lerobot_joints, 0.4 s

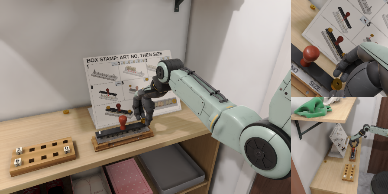R joints -25 4 98 1 -66 -2, 544 245 68, -2 -2 -100, 89 46 -2, 29, tips 19 32 149, 31 80 150, 8 80 150, -14 49 79. Torso joints 757. Camera -139 291 508, 89 -6 -45, -6 -100 3
{"j1.pos": -25.4, "j2.pos": 4.0, "j3.pos": 97.8, "j4.pos": 0.8, "j5.pos": -66.1, "j6.pos": -2.1, "grip.pos": 25, "thumb_x.pos": 19.4, "thumb_y.pos": 32.0, "thumb_z.pos": 148.6, "index_x.pos": 31.2, "index_y.pos": 80.0, "index_z.pos": 150.0, "middle_x.pos": 8.3, "middle_y.pos": 79.7, "middle_z.pos": 149.7, "ring_x.pos": -13.6, "ring_y.pos": 48.6, "ring_z.pos": 79.4, "t1.pos": 756.6}

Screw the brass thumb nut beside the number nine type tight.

{"j1.pos": -18.4, "j2.pos": 7.8, "j3.pos": 93.0, "j4.pos": 21.6, "j5.pos": -71.9, "j6.pos": -38.0, "grip.pos": 25, "thumb_x.pos": 19.4, "thumb_y.pos": 31.8, "thumb_z.pos": 148.6, "index_x.pos": 31.2, "index_y.pos": 80.1, "index_z.pos": 150.0, "middle_x.pos": 8.3, "middle_y.pos": 79.9, "middle_z.pos": 149.8, "ring_x.pos": -13.6, "ring_y.pos": 48.8, "ring_z.pos": 79.6, "t1.pos": 756.6}
